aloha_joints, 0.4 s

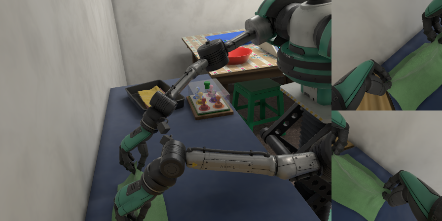R joints 78 -5 -84 49 39 -58 62, 641 106 77, 4 5 -100, 100 7 4, 0, tips 15 40 122, 21 54 125, 4 57 124, -12 53 122, -27 55 109. L joints 48 40 -34 73 51 -58 5, 647 304 76, 3 -5 -100, -99 16 -4, 0, tips 16 -40 123, 21 -53 125, 5 -53 125, -13 -49 121, -28 -52 109. Torso joints 263. Base. Camera 572 813 608, -5 -90 -44, -99 12 -11
[0.846, 0.704, -0.597, 1.281, 0.882, -1.006, 0.091, 0.00, 0.016, -0.040, 0.123, 0.021, -0.053, 0.125, 0.005, -0.053, 0.125, -0.013, -0.049, 0.121, -0.028, -0.052, 0.109, 1.358, -0.080, -1.474, 0.849, 0.683, -1.019, 1.074, 0.00, 0.015, 0.040, 0.122, 0.021, 0.054, 0.125, 0.004, 0.057, 0.124, -0.012, 0.053, 0.122, -0.027, 0.055, 0.109, 0.263, 0.000, 0.000, 0.000]

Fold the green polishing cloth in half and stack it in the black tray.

[0.873, 0.756, -0.567, 1.395, 0.903, -1.118, 0.139, 0.00, 0.016, -0.046, 0.121, 0.020, -0.048, 0.123, 0.005, -0.051, 0.124, -0.013, -0.048, 0.121, -0.028, -0.049, 0.109, 1.415, -0.022, -1.423, 0.997, 0.705, -1.143, 1.077, 0.00, 0.016, 0.046, 0.121, 0.021, 0.050, 0.124, 0.004, 0.056, 0.124, -0.012, 0.052, 0.122, -0.027, 0.054, 0.109, 0.263, 0.000, 0.000, 0.000]
